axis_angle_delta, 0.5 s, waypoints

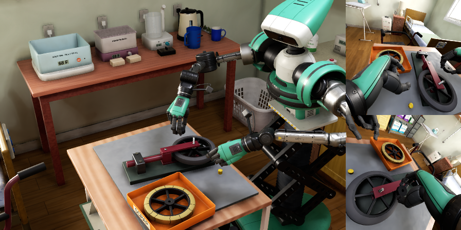R 570 11 158, 0 1 -100, 73 68 1, 27, tips 15 26 124, 24 69 125, 6 69 125, -10 43 56, -22 42 51. L 512 222 164, 20 -71 -67, -96 -28 0, 24, tips 15 -20 124, 16 -74 125, 7 -44 74, -10 -40 66, -22 -39 60. Base. Camera 1032 1345 1053, -26 -82 -50, -95 32 -2

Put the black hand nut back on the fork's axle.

right position: -4.7 2.9 -0.3; rotation: 0.01 0.01 1.00 15.4; gripper: 1.3; thumb: 0.1 2.0 -0.6; index: -0.1 -1.1 -0.3; middle: 0.0 -1.1 -0.4; ring: 0.0 0.0 0.0; little: 0.0 0.0 0.0
left position: 0.0 0.0 0.0; gripper: 2.4; thumb: 0.0 0.0 0.0; middle: 0.0 0.0 0.0; ring: 0.0 0.0 -0.1; little: 0.0 0.0 0.0
base: 0.0 0.0 0.0
